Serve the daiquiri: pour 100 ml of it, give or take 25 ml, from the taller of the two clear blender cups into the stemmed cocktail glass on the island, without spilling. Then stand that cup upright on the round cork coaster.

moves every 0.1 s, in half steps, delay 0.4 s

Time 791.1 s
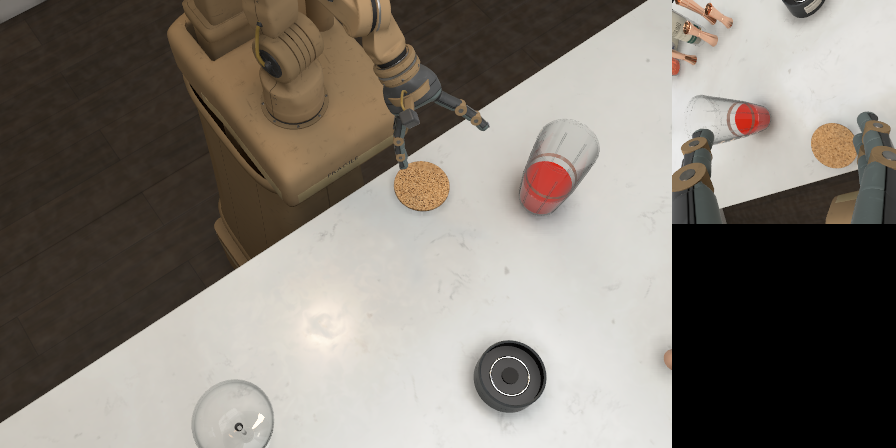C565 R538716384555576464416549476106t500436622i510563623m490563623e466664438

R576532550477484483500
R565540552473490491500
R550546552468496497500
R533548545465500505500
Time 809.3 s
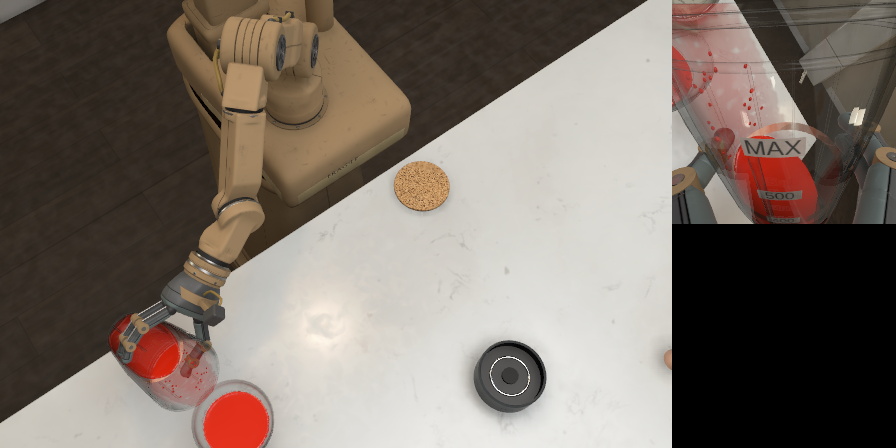C565 R436729306452536420431428509080t500453622i510548623m490548624e470676393

R520466509487496484500
R535466509486492481500
R546472509486486481500
R551478509488482482500
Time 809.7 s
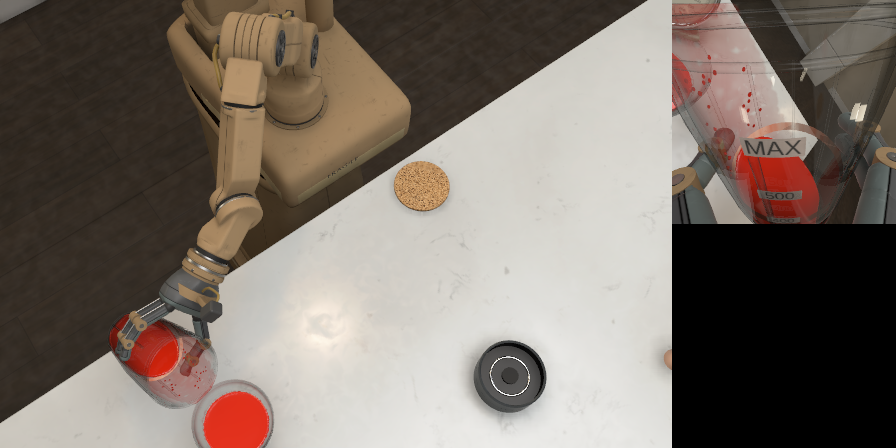C565 R437726307455536418427433511080t500453622i510548623m490548624e470674395

R553482508492480483500
R553486508493478486500
R555488508493478486500
R556490511494476484500
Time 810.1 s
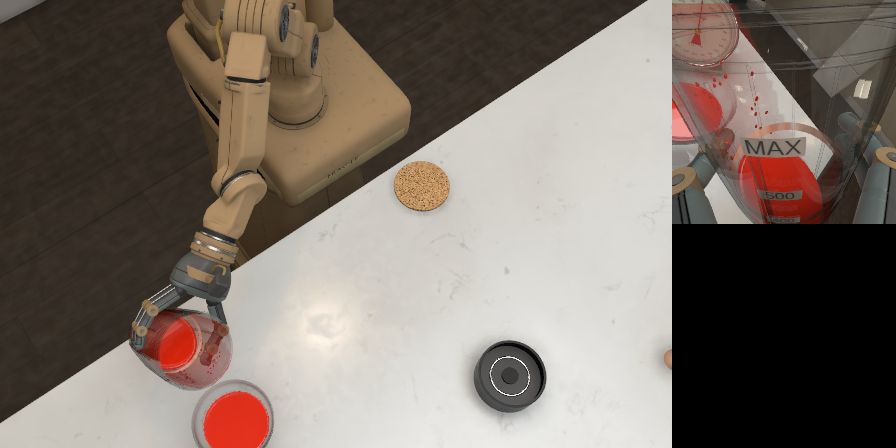C565 R445720309465533412418443511080t500453622i510548623m490548624e472670400

R555490513496476485500
R557492514496474485500
R563494516496470485500
R566494519497468486500
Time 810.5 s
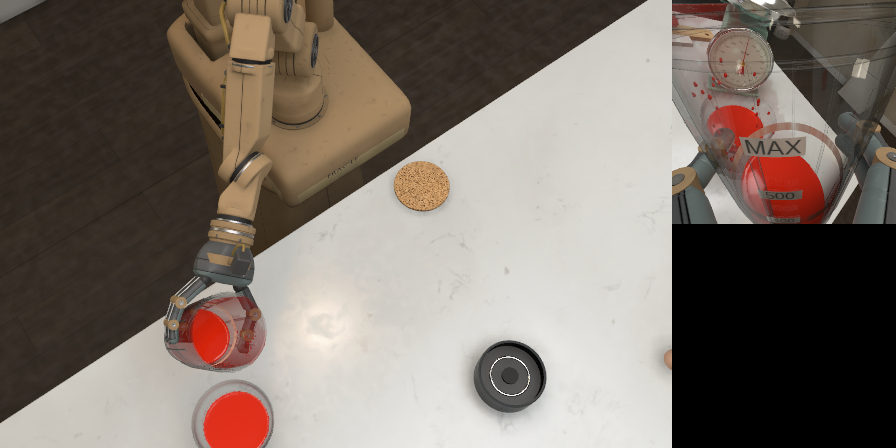C565 R458717311486530406411455499080t500453622i510548623m490548624e473667406

R569494523498466484500
R569496527498466484500
R570500530500464485500
R569500532502462486500
